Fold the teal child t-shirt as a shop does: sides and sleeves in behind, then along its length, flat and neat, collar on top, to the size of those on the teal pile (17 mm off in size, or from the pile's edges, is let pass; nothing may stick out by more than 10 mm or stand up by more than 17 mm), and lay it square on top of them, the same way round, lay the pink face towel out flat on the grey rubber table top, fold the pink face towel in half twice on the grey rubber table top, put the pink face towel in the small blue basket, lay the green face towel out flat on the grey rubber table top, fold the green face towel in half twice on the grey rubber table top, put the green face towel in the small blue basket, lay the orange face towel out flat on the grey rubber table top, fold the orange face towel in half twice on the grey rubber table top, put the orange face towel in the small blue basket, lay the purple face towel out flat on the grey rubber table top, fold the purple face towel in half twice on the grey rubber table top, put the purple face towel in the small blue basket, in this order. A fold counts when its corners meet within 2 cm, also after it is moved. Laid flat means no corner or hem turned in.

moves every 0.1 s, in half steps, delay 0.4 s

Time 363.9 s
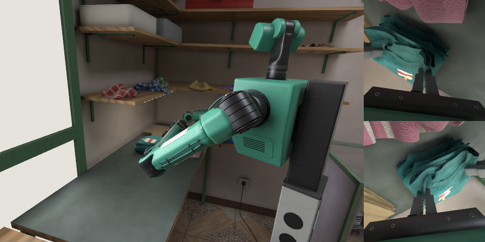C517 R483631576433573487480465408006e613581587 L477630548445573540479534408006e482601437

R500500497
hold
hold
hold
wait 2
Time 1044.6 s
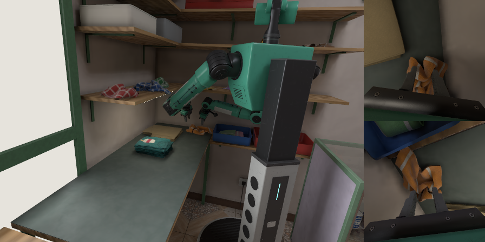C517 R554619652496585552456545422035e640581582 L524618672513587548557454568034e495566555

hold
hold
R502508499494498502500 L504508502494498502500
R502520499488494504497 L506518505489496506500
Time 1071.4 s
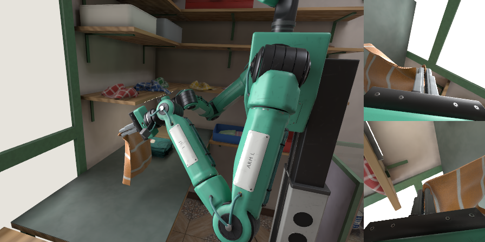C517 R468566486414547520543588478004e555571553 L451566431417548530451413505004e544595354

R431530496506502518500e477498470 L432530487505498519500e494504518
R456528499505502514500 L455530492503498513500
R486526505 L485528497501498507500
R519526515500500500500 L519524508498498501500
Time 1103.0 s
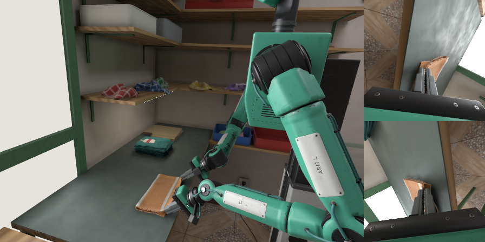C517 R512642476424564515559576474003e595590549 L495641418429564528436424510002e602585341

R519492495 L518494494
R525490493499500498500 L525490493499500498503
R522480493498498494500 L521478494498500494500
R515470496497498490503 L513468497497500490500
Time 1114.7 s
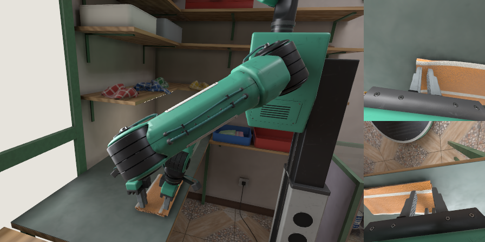C517 R498634416487597518472514405034e536573494 L473643425520598493529501596012e485547349

L504504502e496498505
L503498500e500500503
Le503504500
hold
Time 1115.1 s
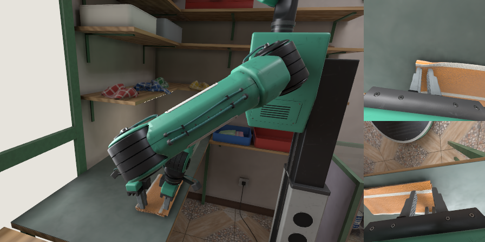C517 R498634416487597518472514405034e536573494 L473644425520598493529501596012e485548350

hold
hold
hold
L501498502
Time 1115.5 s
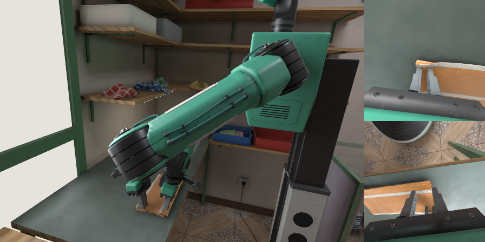C517 R498634416487597518472514405034e536573494 L473644425520598493529501596012e485548350

hold
L498500504
L495500504
L495498504
L495500504
L497500502
L497500502
L494500502
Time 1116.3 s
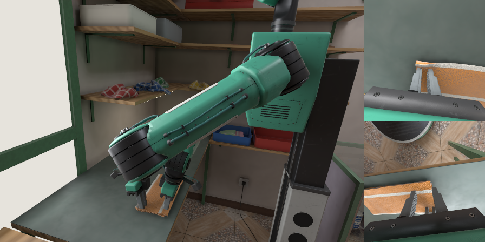C517 R498634416487597518472514405034e536573494 L472644425520598493529501596012e485548350

hold
hold
hold
R501500502499500498500 L501498502503500500500
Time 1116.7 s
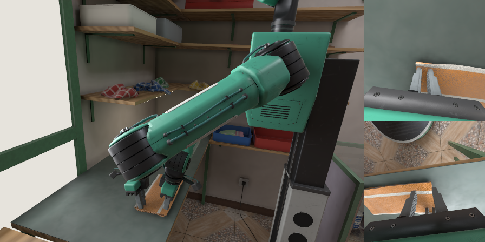C517 R498634416487597518472514405034e536573494 L471644426520598493529501596012e484548351

R498502501499500498497 L501494502
R494506502499502496500 L503490500507498499500
R490510503498502494500 L502484499509498498511
R488514504498502491500 L496480495511500494500
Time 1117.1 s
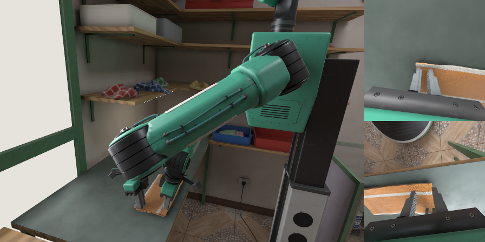C517 R498634416487598518472514405034e536573494 L470644426520598494529500596012e484548351

R488516504498500491500e487486493 L494478495514500492500
R492510503498500494500e476476498 L496486495511500494500
R497502502499500498497e472472504
R501498502e474472502 L501496502500500500505
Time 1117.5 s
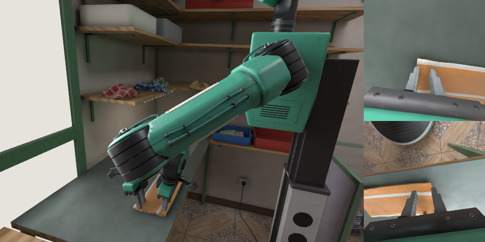C517 R497636416491598517472514405031e536573493 L470643426521598498528496596023e485547348

R497500502499500498500e488486497 L500492500502500499500
R494506502499502496500e501500492 L496488495505500496500
R498508501e505506491 L496490495505500496500
hold
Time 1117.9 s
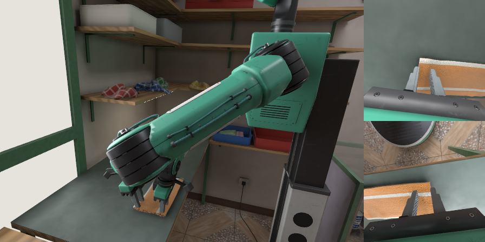C517 R494639416495598517472515405028e532569493 L469640425525597505528488595028e486546345

hold
hold
hold
hold
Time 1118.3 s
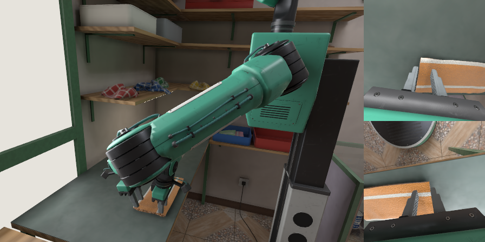C517 R493640417497599516472515405028e531568492 L468639424527596507528485595028e486546343

R501510502 L503510500
R502522503499500498500 L501522502
R502526503498500497500e498496494 L500528503498502501500
R501524504e491488495 L500526503
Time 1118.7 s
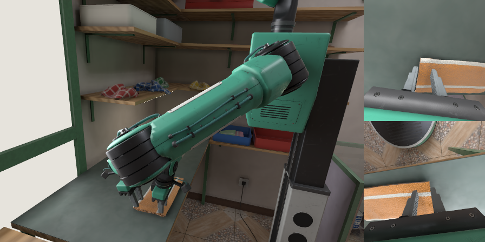C517 R493640417497599516472515405028e531568492 L468638424527596508528485595028e486546343

R501514504e492490496 L501516502
R502504503 L503504500500500500500
hold
hold
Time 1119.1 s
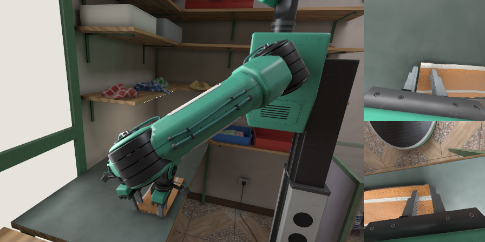C517 R493645417499599515472515405028e532568491 L467643424527596507528485595028e487548345

R502502503 L503500500
R502504503 L503502500
L504504502
R502504503 L504506502
L506508501
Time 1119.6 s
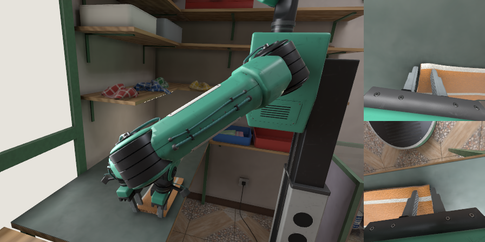C517 R493646417499599515472514405028e531567491 L467645424527596507528485595028e487549346

R502502503 L506506501
hold
hold
R502502503500500500494 L504506502500500500494
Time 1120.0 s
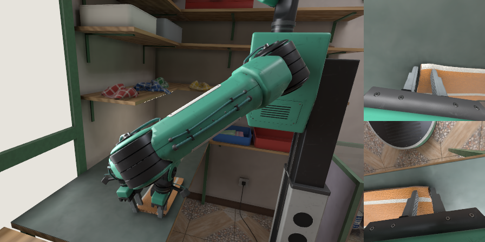C517 R493646417499599515472514405028e531567491 L467645424527596507528485595028e487549346

R502504506502500499500 L505504504503500498500
R503504508506500498493 L506504508508500497492
R505502509509500498500 L506504508508500497500
R505504509510500497493 L506504508510500497493
R504504512514500495500 L507504509515500496500
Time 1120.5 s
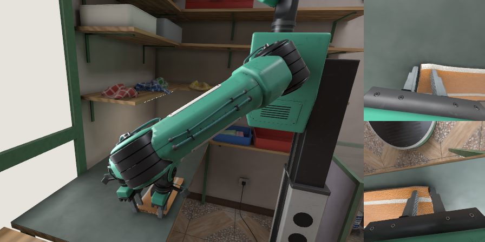C517 R493646417499599515472514405023e531567491 L467645424526596507528486595024e487549346

R504502512516500495495 L509504511516500495495
R502500503500500500500 L501498502500500500500
L502498503500500500496
hold
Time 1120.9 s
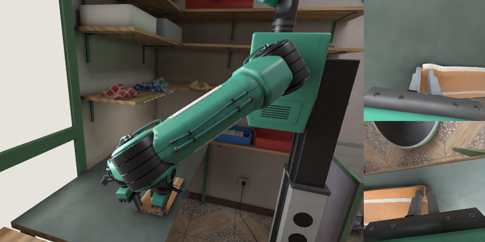C517 R494646418500598520472519406013e531566488 L468645425528595511528481594014e488550345

hold
hold
R502500503500500500497 L505502504500500500497
hold
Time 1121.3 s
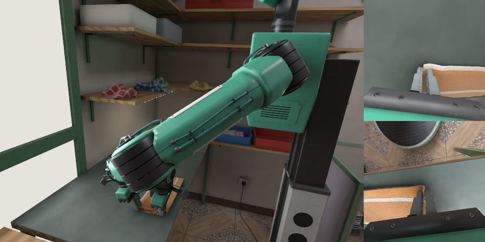C517 R494646418500598521472520406006e531566488 L467645425528595512528479594009e488549344

hold
hold
L504504502502500499497
R502502503500500500504 L504504502500500500504
L504506502500500500504
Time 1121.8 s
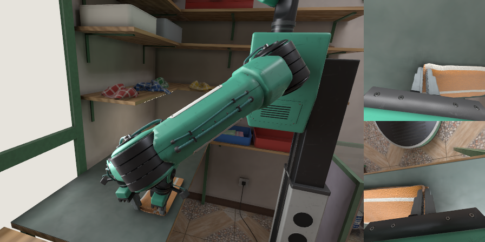C517 R494646418500598521472520406004e531566488 L467644425528595512528479594008e488549344

hold
hold
hold
hold
R501498502494500505510 L505502504
